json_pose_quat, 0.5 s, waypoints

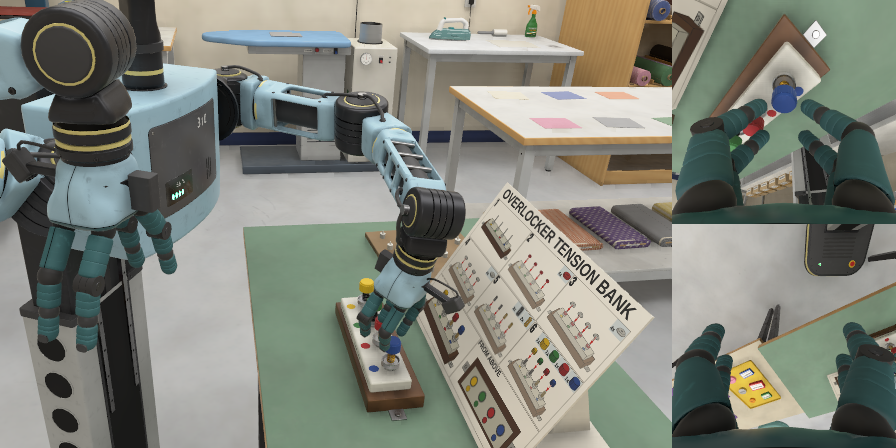R 260 -398 348, 0 0 -100, 0 100 0, 112, tips 19 -66 131, 19 66 131, -19 66 131, -19 -66 131. L 458 -36 110, -24 9 -97, -35 -94 0, 32, tips 18 24 131, 19 -24 131, -19 -24 131, -19 24 131. Base. Camera 578 -807 660, -23 87 -44, 96 28 5
{"right": {"position": [0.260, -0.398, 0.348], "rotation": [0.001, 0.000, -1.000, -0.001], "gripper": 0.112, "thumb": [0.019, -0.066, 0.131], "index": [0.019, 0.066, 0.131], "middle": [-0.019, 0.066, 0.131], "ring": [-0.019, -0.066, 0.131]}, "left": {"position": [0.458, -0.036, 0.110], "rotation": [0.024, -0.976, 0.178, 0.125], "gripper": 0.032, "thumb": [0.018, 0.024, 0.131], "index": [0.019, -0.024, 0.131], "middle": [-0.019, -0.024, 0.131], "ring": [-0.019, 0.024, 0.131]}, "base": [0.000, 0.000, 0.000]}

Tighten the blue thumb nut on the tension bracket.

{"left": {"position": [0.464, -0.055, 0.109], "rotation": [-0.062, -0.865, -0.485, 0.115], "thumb": [0.018, 0.025, 0.131], "index": [0.019, -0.025, 0.131], "middle": [-0.019, -0.023, 0.131]}}
